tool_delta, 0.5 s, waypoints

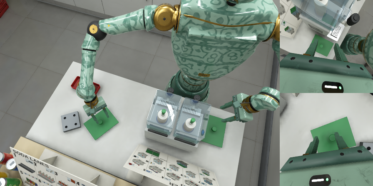R -241 1036 335, 25 87 -42, -85 -1 -52, 54. L 361 859 294, -46 89 3, 8 1 100, 54. Base. Camera 1869, -3 90 43, 100 3 0

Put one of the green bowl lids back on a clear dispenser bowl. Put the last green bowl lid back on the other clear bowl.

R497509501501500501500 L394490652507505485500 B500500500
